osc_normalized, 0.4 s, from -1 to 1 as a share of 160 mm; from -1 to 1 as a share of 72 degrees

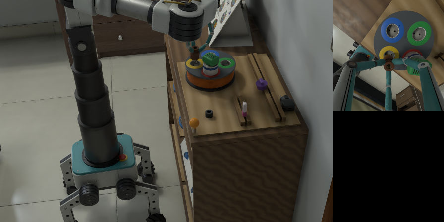R 432 -107 145, -11 -6 -99, 16 -99 4, 21, tips 0 -15 199, 15 9 199, -15 10 199. Base. Camera 112 -1674 1174, 9 76 -64, 99 -16 -5

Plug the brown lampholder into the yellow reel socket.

[0.000, -0.001, -0.029, -0.008, -0.029, 0.000, 0.93, 0.000, 0.000, 0.000, 0.000, 0.000, 0.000, 0.000, 0.000, 0.000, 0.000, 0.000, 0.000]
